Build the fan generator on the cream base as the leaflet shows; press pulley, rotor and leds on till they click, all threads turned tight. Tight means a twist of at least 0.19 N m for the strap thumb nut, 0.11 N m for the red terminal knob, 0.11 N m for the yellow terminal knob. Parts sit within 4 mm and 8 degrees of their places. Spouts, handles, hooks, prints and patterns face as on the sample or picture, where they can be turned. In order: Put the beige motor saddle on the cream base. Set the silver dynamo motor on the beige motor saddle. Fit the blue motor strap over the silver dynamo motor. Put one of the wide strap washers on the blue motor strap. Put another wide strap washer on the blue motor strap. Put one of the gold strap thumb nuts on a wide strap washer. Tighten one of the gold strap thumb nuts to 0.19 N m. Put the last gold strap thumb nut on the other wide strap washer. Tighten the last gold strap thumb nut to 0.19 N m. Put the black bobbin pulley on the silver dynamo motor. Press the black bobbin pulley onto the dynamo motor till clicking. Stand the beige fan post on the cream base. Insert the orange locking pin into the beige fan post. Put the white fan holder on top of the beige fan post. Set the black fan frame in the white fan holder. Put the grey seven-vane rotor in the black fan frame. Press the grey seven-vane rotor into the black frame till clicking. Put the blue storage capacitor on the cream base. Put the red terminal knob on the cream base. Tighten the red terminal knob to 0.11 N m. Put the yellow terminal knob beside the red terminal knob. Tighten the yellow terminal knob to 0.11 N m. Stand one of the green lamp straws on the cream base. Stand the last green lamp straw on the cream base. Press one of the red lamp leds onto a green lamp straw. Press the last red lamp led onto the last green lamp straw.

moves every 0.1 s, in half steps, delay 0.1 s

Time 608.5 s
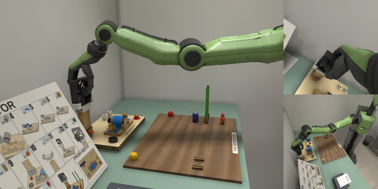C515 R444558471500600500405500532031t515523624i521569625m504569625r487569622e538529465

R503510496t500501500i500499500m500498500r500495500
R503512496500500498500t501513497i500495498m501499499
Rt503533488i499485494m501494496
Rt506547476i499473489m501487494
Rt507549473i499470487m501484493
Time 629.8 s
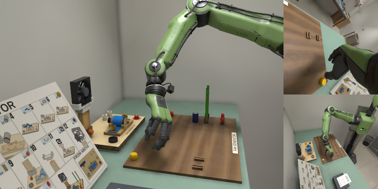C515 R508590429470595489544504410042t515518625i524576626m506575626r490540566e549493490

R565498495504496460500
R567496497506496460500
R564494501508498461500
R560492504507498463500
R550492505506498471500
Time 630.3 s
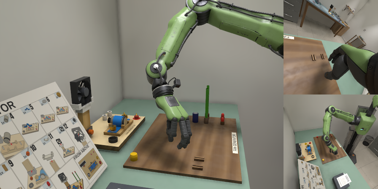C515 R524589429501600493546494411042t515518625i524576626m506575626r490540566e548492486

R538492503507498477500
R520494503
R508498501
hold
hold
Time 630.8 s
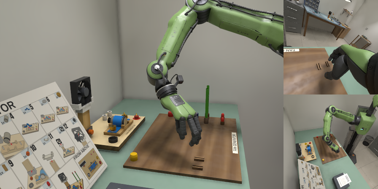C515 R530588430511599497546492411042t515518625i524576626m506575626r490540566e548491485

B500500499
B500500493
B500500481
R500500502500500498500 B500500466
B500500453
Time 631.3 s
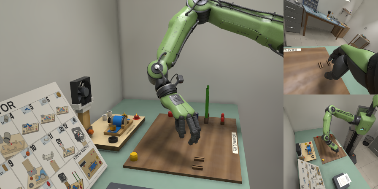C515 R530588436511599496541492409042t515518625i524576626m506575626r490540566e550491491

R500500502 B500500442
B500500433
B500500426
B500500422
R500500502 B500500421
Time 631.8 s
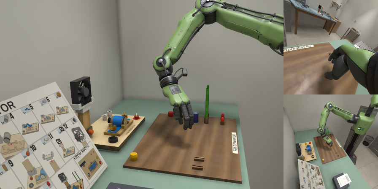C515 R534588468511599493518491402042t515518625i524576626m506575626r490540566e567492516

B500500421
B500500425
B500500431
B500500441
B500500452
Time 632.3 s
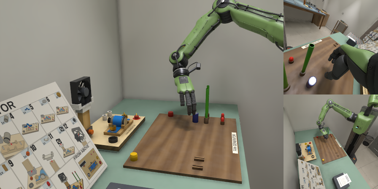C515 R546588501509599491493491401042t515518625i524576626m506575626r490540566e590492538

R501500496 B500500464
B500500478
R498498498 B500500491
R498498498
hold
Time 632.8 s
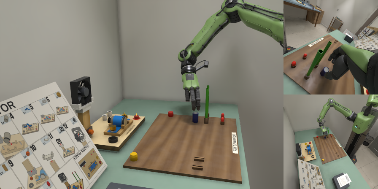C515 R551588509508599490485491401042t515518625i524576626m506575626r490540566e598492543

hold
hold
hold
R500496500
R500490500e500490500
R500486500e500486500
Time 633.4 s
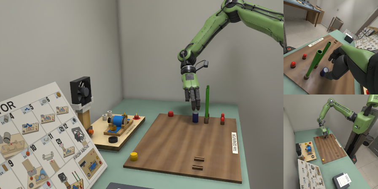C515 R551587508508599490486491401042t515518625i524576626m506575626r490540566e598491543

hold
hold
hold
hold
hold
